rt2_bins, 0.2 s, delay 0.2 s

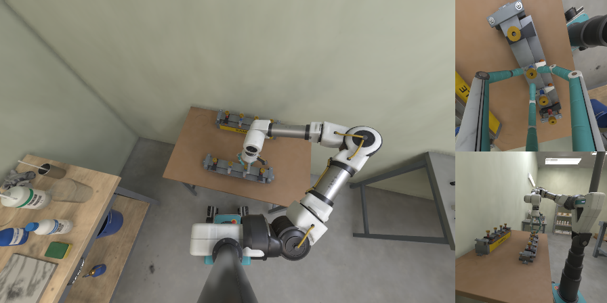R 380 -108 125, 0 0 -100, -43 90 0, 37, tips 0 -27 199, 24 8 199, -17 14 198. Base. Camera 58 -6 1030, 41 1 -91, 2 -100 0

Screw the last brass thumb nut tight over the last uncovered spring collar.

0 144 125 158 128 128 128 168 128 128 128 128 128 128 128 128 128 128 128 128
